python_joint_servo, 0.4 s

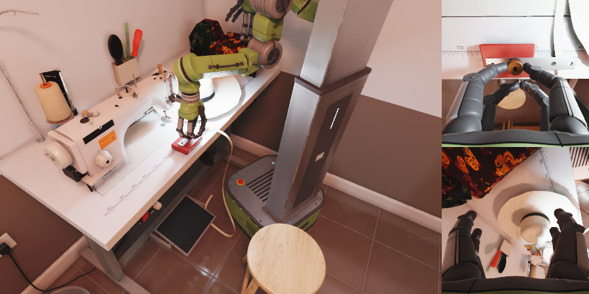R joints -38 -34 60 99 131 132 -1, 371 32 1008, 27 21 -94, -96 18 -23, 126, tips 18 -74 147, 18 74 147, -18 74 147, -18 -74 147. L joints 90 -16 3 113 136 125 157, 80 455 809, 0 0 -100, 35 -94 0, 23, tips 18 19 147, 18 -20 147, -18 1 143, -18 15 144. Torso joints 788. Base. Camera -578 838 1455, 58 -45 -68, -59 -81 3
right.servo_j([-0.668, -0.592, 1.047, 1.723, 2.295, 2.309, -0.020])
right.gripper.move(0.126)
right.move_thumb(0.018, -0.074, 0.147)
right.move_index(0.018, 0.074, 0.147)
right.move_middle(-0.018, 0.074, 0.147)
right.move_ring(-0.018, -0.074, 0.147)
left.servo_j([1.570, -0.281, 0.058, 1.975, 2.373, 2.186, 2.734])
left.gripper.move(0.023)
left.move_thumb(0.018, 0.019, 0.147)
left.move_index(0.018, -0.020, 0.147)
left.move_middle(-0.018, 0.001, 0.143)
left.move_ring(-0.018, 0.015, 0.144)
torso.move(0.788)
base.move(0.000, 0.000, 0.000)

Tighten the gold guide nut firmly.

left.servo_j([1.569, -0.280, 0.057, 1.973, 2.372, 2.185, 2.735])
left.gripper.move(0.026)
left.move_thumb(0.018, 0.021, 0.147)
left.move_index(0.018, -0.021, 0.147)
left.move_middle(-0.018, -0.011, 0.145)
left.move_ring(-0.018, 0.017, 0.144)
base.move(0.000, 0.000, -0.001)
